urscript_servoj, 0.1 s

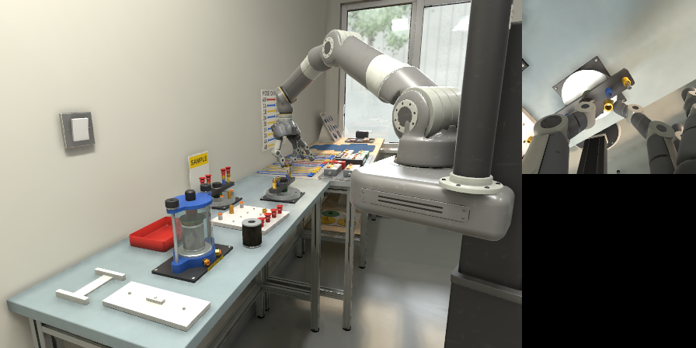R joints 28 56 5 58 -28 77 62, 707 -314 992, -1 -2 -100, -27 -96 2, 12, tips 0 -19 176, 30 110 168, 0 16 178, -30 111 167. Torso joints 827. Base. Camera -173 772 1257, 67 -71 -22, -73 -69 -3
servoj([0.4889, 0.9832, 0.0919, 1.0158, -0.4895, 1.3497, 1.0751])
rq_move(235)
set_thumb([0.000, -0.019, 0.176])
set_index([0.030, 0.110, 0.168])
set_middle([0.000, 0.016, 0.178])
set_ring([-0.030, 0.111, 0.167])
set_torso([0.827])
set_base([0.000, 0.000, 0.0000])

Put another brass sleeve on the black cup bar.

servoj([0.4877, 0.9789, 0.0914, 1.0244, -0.4890, 1.3412, 1.0798])
rq_move(255)
set_thumb([0.000, -0.016, 0.175])
set_middle([0.000, 0.011, 0.176])
set_ring([-0.030, 0.110, 0.168])
